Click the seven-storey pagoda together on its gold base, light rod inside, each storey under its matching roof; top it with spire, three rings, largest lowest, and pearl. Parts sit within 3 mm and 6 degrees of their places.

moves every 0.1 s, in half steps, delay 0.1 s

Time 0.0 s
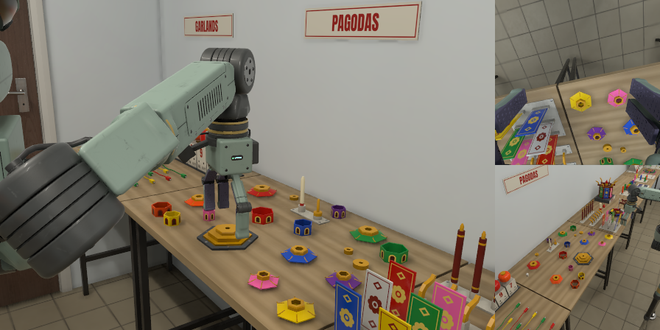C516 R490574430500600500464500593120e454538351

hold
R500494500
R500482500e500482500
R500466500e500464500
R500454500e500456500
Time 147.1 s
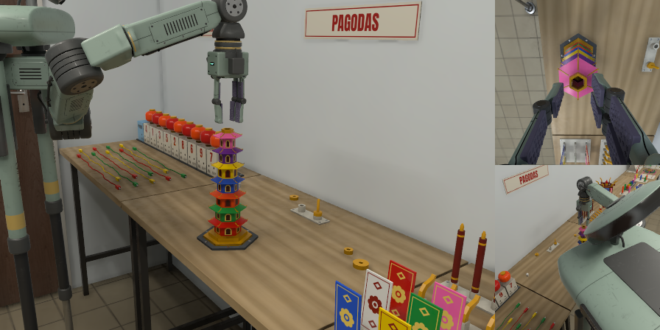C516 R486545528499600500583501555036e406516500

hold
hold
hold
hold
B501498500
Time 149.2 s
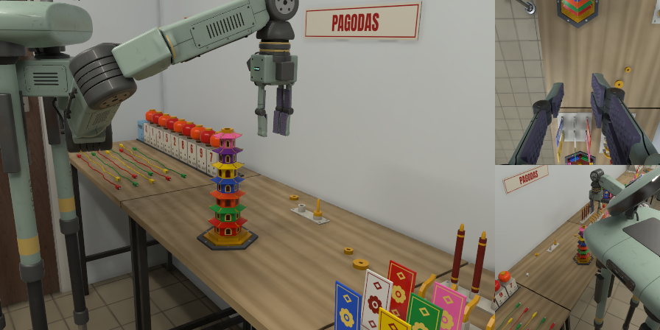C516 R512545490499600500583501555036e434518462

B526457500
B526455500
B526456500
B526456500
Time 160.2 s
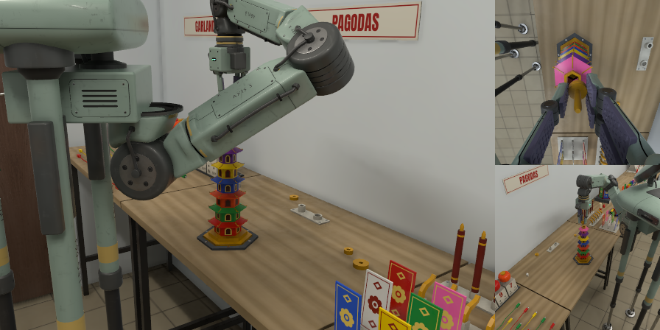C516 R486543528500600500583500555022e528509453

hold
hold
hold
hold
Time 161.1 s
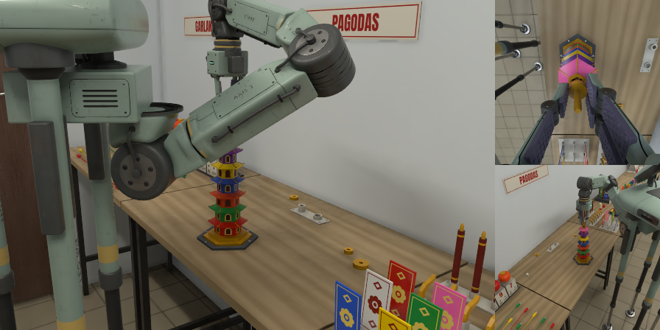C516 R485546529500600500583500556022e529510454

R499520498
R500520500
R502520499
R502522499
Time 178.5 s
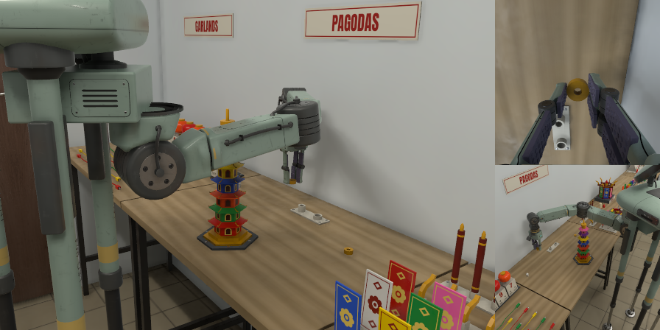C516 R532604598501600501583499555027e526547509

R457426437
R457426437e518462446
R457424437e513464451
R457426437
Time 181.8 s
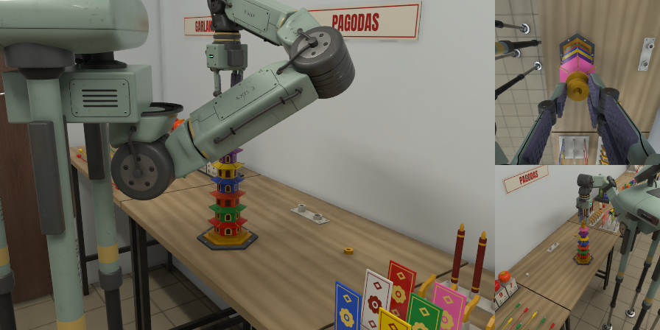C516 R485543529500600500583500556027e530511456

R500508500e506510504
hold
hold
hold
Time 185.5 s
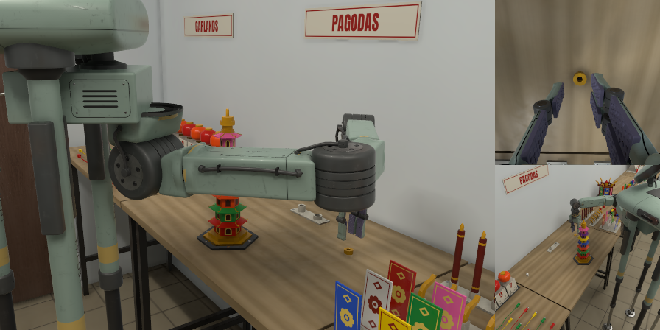C516 R559611508499600500583501556035e534551421

hold
R500502500
R501510502
R504522503
R504536503501500497500
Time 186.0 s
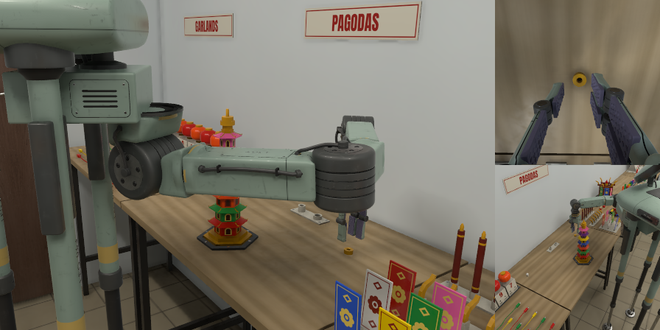C516 R559613508499600500583501556035e534552422

R502542504
R501534502
R501522502
R502510499
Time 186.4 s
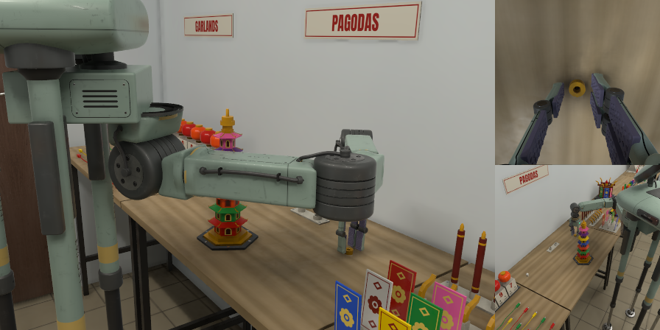C516 R560620509500600500583500556035e535555422

hold
R500500500
R500500500500500500465
hold
hold
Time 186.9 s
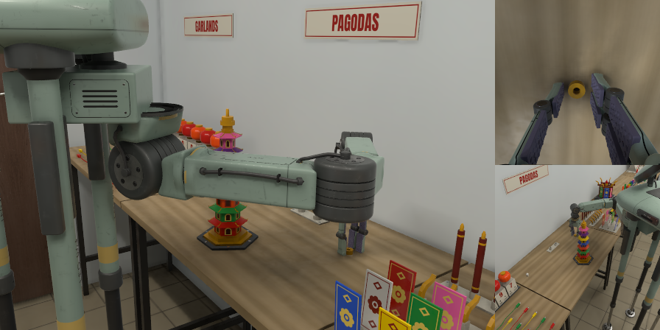C516 R560621509501600500583500556035e535556422

hold
hold
hold
hold
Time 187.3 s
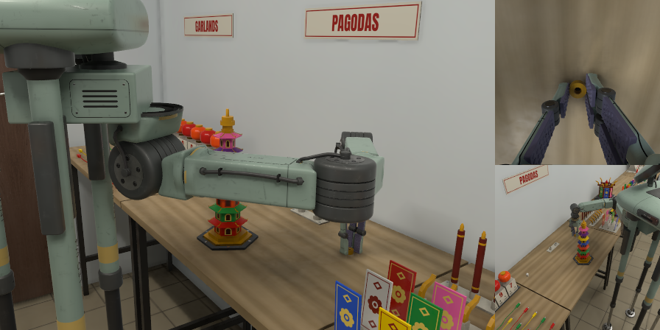C516 R560621509501600500583500556021e535556422

hold
hold
hold
R500486500
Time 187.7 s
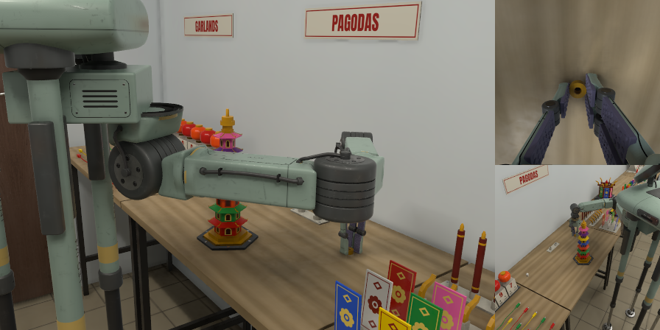C516 R560621509501600500583500556020e535556422

R498470501
R490446503
R479426506
R459416512
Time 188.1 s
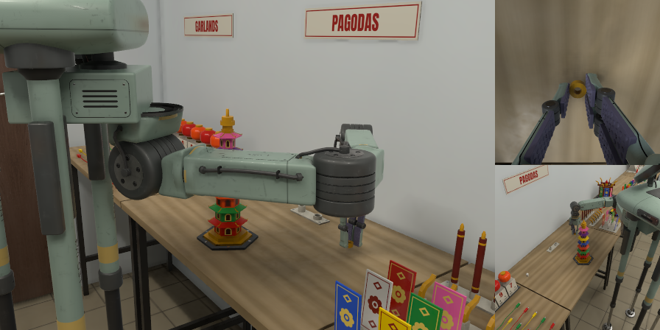C516 R558612509501600500583499556020e534550422

R443416515
R435416517499500503500
R433418518
R434418520
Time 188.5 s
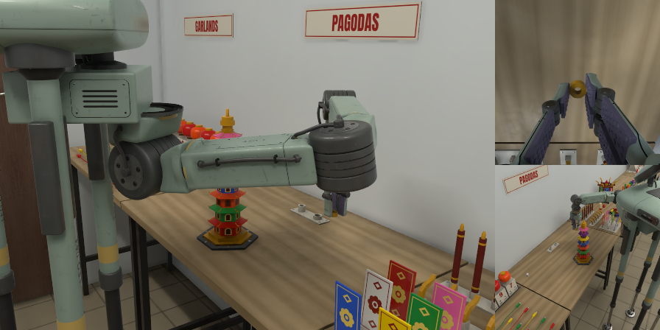C516 R546593512501600500583499556020e533539423

R434418520e498458519
R433418518e497458521
R432418521501502502500e496456524
R432418521e494452528
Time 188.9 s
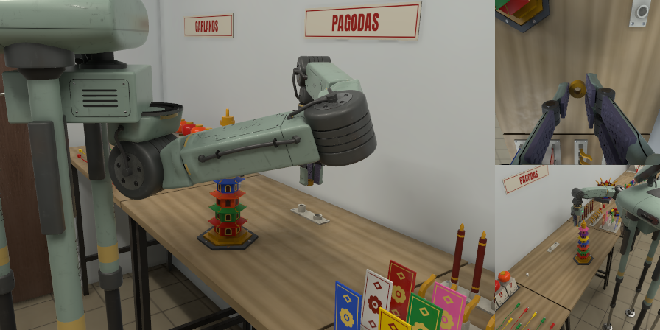C516 R531575516501600500583500556020e532529428

R431416519
R434418520
R434418520
R434416520
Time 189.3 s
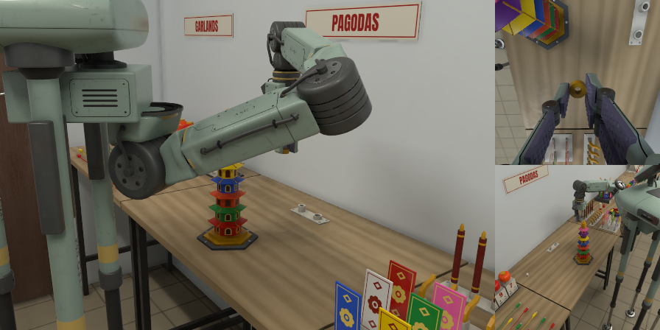C516 R516557520500600500583500555020e530517435

R431418519
R429420520e489460548
R428426521e496472558
R427446523e493474557
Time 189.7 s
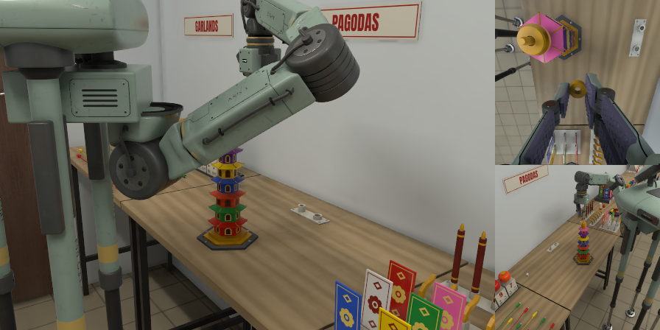C516 R500539524500600500583499555020e527508445

R424466523e499486561
R441486516e504496547
R465500511e501496524
R485504505
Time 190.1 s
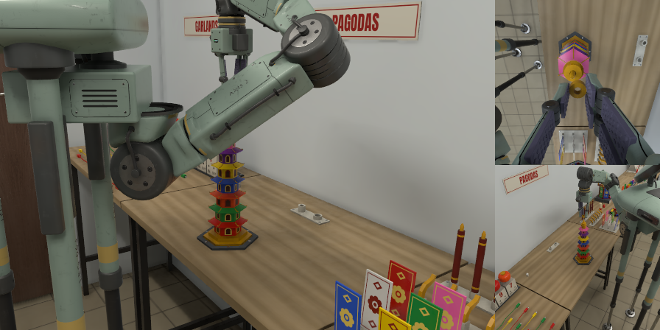C516 R487532528500600500583500555020e526506453

hold
R500502500
hold
R500500500
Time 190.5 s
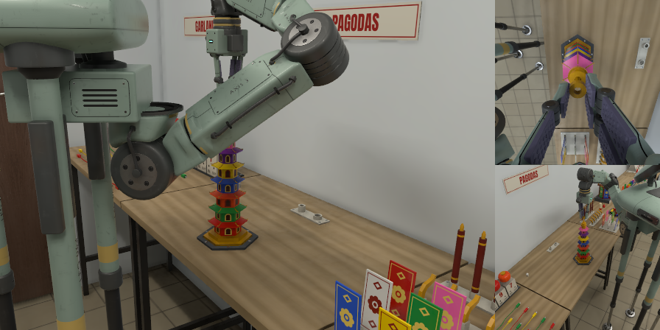C516 R485533528500600500583500555020e526505455

hold
R500502500
R500510500
R502516499
R502518499
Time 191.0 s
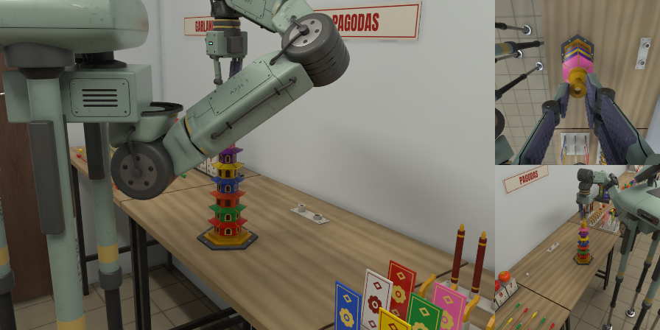C516 R485535528500600500583500555020e526506454

R501520502
R500524500
R500524500
R500520500
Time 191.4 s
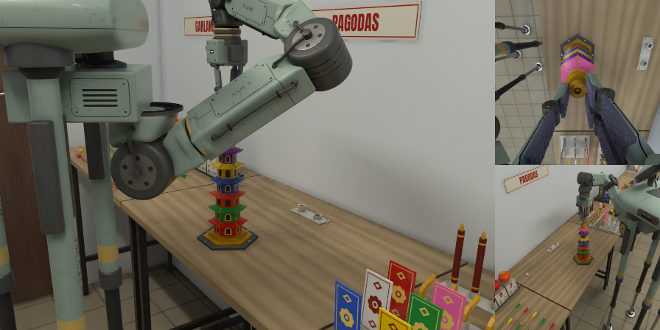C516 R485539528500600500583500555020e527507454

R500512500
hold
hold
hold
hold
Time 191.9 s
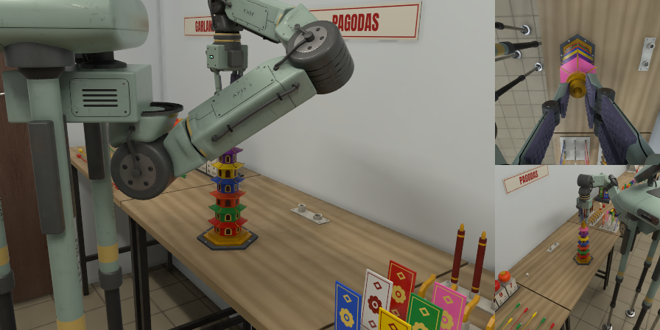C516 R485541528500600500583500555020e528508454

R500500500499500498512
hold
hold
hold
R500498500
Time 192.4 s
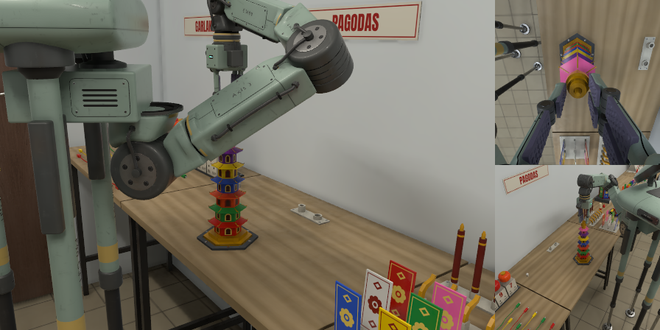C516 R485541528501600500583500555033e528508454

R500490500
R500482500
R500468500
R500458500
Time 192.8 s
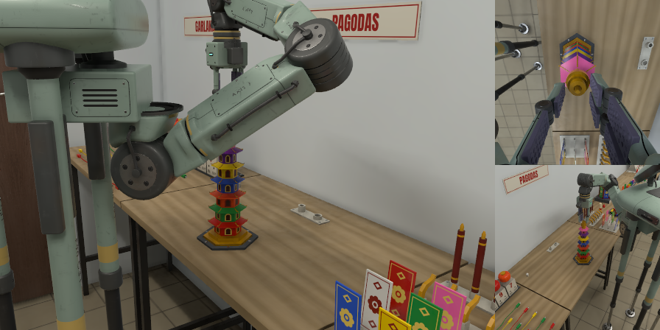C516 R485539528501600500583500555033e527507454

R500464500
R500478500
R500490500
hold
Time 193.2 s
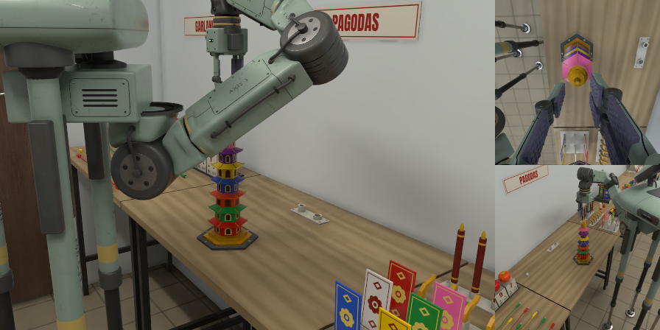C516 R485532528501600500583500555033e525504455

hold
R500500500
B496503500
B489509500
B482515500
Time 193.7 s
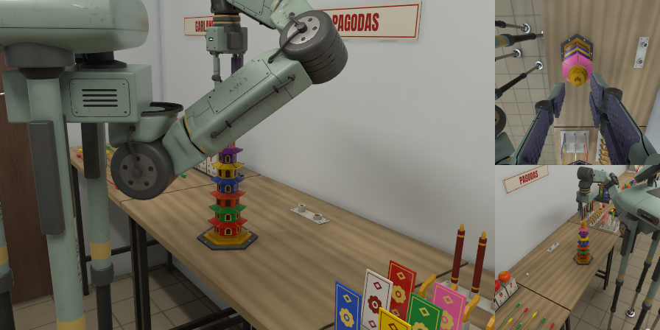C516 R485532528500600500583500555033e525504455

B475520500
B468525499
B462530499
B456535500
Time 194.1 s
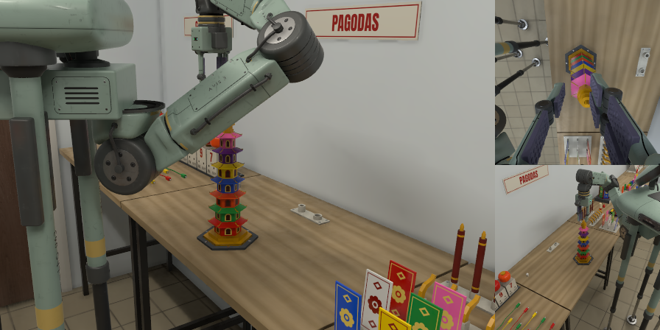C516 R472532537500600500583500555033e509504466

B454537500
B451539499
B449541499
B449541500
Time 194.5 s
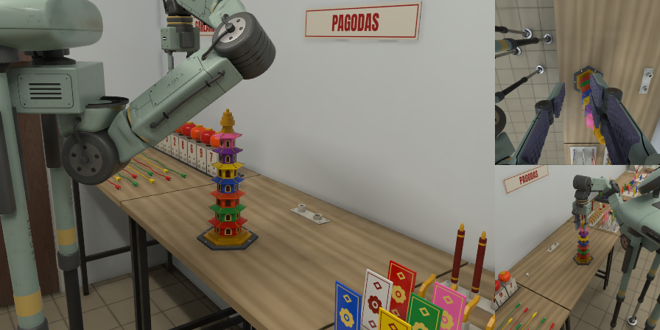C516 R450532553500600500584500555033e486504481

B451540500
B451539499
B454537499
B458533500
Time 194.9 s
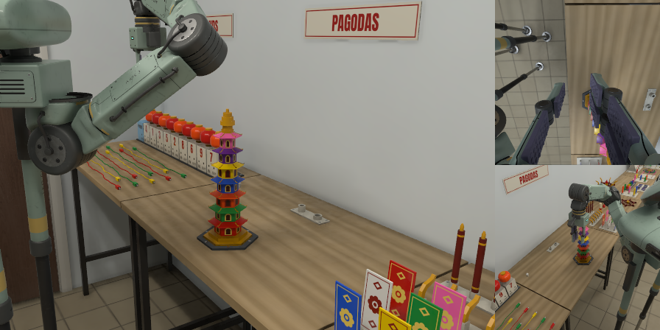C516 R430532567501600500584500555033e469504493

B462530500
B468526499
B475520499
B483514500
